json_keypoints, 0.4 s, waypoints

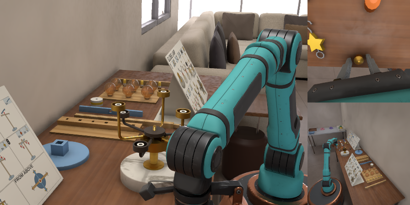R 145 877 20, 0 0 -100, 51 -86 0, 43. Base. Camera -48 1437 537, 42 -85 -32, -89 -45 2
{"arm": {"points": [145.1, 877.4, 139.9, 129.0, 904.2, 19.8, 161.0, 849.9, 20.0]}, "base": [0.0, 0.0, 0.000]}

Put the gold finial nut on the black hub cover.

{"arm": {"points": [144.9, 877.7, 140.5, 137.2, 890.3, 20.5, 152.4, 864.5, 20.5]}, "base": [-0.1, 0.0, 0.000]}
